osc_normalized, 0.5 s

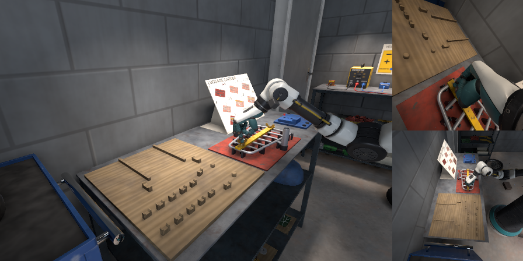R 571 -479 75, 1 0 -100, 100 -1 1, 0, tips 21 44 80, 17 48 125, 6 43 74, -10 41 66, -22 38 60. Base. Camera 585 263 393, 21 -91 -36, -98 -22 -2

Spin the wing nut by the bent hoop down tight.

[0.099, -0.192, -0.038, 0.000, 0.000, 0.000, 1.00, 0.000, 0.000, 0.000, 0.000, 0.000, 0.000, 0.000, 0.000, 0.000, 0.000, 0.000, 0.000, 0.000, 0.000, 0.000, 0.000, 0.000, 0.000]
